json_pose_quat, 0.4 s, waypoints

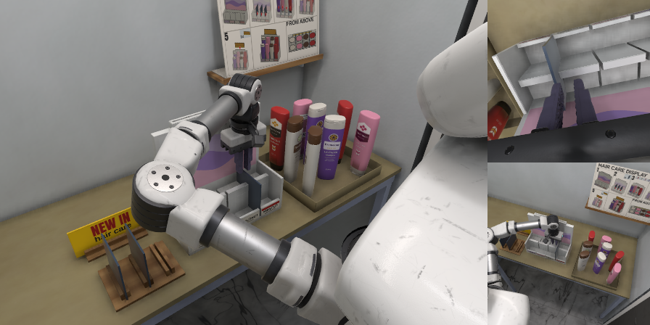R 697 -209 164, 4 -2 -100, 20 98 -1, 15. Base. Camera 181 352 701, 56 -61 -57, -74 -68 0
{"arm": {"position": [0.697, -0.209, 0.164], "rotation": [0.019, 0.101, 0.995, -0.007], "gripper": 0.015}, "base": [0.000, 0.000, 0.000]}

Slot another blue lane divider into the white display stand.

{"arm": {"position": [0.713, -0.060, 0.168], "rotation": [0.018, 0.101, 0.995, -0.007]}}
